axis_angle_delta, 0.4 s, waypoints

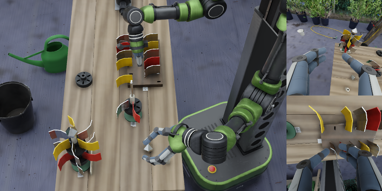R 425 -226 145, -10 -8 -99, -30 -95 11, 23, tips 0 -21 146, 12 20 146, -12 20 147. L 622 302 373, 78 -28 -56, -34 -94 0, 40, tips 0 29 145, 12 -28 147, -12 -28 147. Base. Camera 873 844 1543, -23 -52 -82, -91 41 -1

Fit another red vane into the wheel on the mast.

right position: -9.5 -3.4 -3.9; rotation: -0.08 0.05 -1.00 3.6; gripper: 2.3; thumb: 0.0 0.0 0.0; index: 0.0 0.0 0.0; middle: 0.0 0.0 0.0
left position: 0.0 0.0 0.0; gripper: 4.0; thumb: 0.0 -0.1 0.0; index: 0.0 0.0 0.0; middle: 0.0 0.1 0.0
base: 0.0 0.0 0.0
